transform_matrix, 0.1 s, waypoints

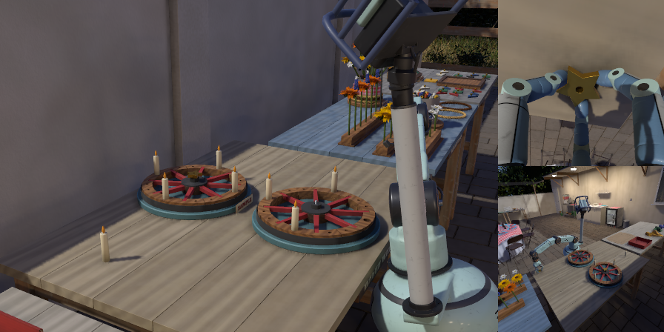R 119 -678 15, 0 0 -100, -28 -96 0, 36, tips 0 -24 147, 22 14 147, -23 15 146. Base. Camera -270 1341 753, 45 -83 -34, -88 -48 1
matrix: 0.959 -0.283 0.005 0.119 -0.283 -0.959 0.000 -0.678 0.004 -0.001 -1.000 0.015; gripper: 0.036; thumb: 0.000 -0.024 0.147; index: 0.022 0.014 0.147; middle: -0.023 0.015 0.146
base: 0.000 0.000 0.000

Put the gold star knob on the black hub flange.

matrix: 0.959 -0.283 0.004 0.119 -0.283 -0.959 0.000 -0.678 0.004 -0.001 -1.000 0.016; gripper: 0.018; thumb: 0.000 -0.010 0.141; index: 0.006 0.003 0.139; middle: -0.010 0.005 0.140
base: 0.000 -0.001 0.000
